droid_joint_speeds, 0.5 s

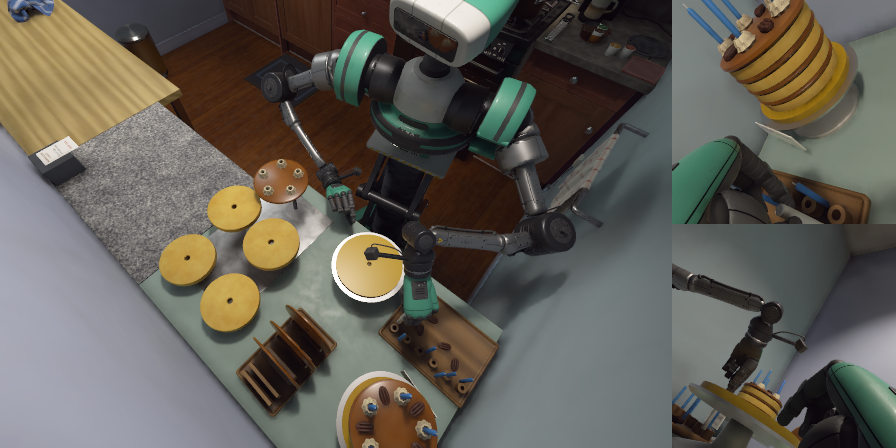R joints 21 67 -74 125 -118 -45 153, 345 -45 73, 63 69 -36, 24 26 93, 16, tips 15 25 125, 15 68 126, 6 43 74, -10 40 66, -22 39 60. L joints 68 45 -63 109 32 -102 82, 540 209 121, 4 7 -100, -82 -56 -7, 0, tips 15 -37 124, 16 -57 125, 6 -44 69, -9 -40 61, -20 -40 55. Torso joints 277. Base. Camera 790 142 887, -44 -24 -87, -50 87 1

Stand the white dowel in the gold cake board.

[0.00, 0.01, 0.00, 0.01, 0.01, 0.00, -0.01, 0.83, 0.000, 0.000, 0.000, 0.000, 0.000, 0.000, 0.000, 0.000, 0.000, 0.000, 0.000, 0.000, 0.000, 0.000, 0.000, 0.24, -0.09, 0.08, 0.20, 0.25, -0.14, -0.22, 1.00, 0.000, 0.000, 0.000, 0.000, 0.000, 0.000, 0.000, 0.000, -0.006, -0.002, -0.002, -0.004, -0.001, 0.000, -0.003, -0.003, 0.000, 0.000, 0.000]
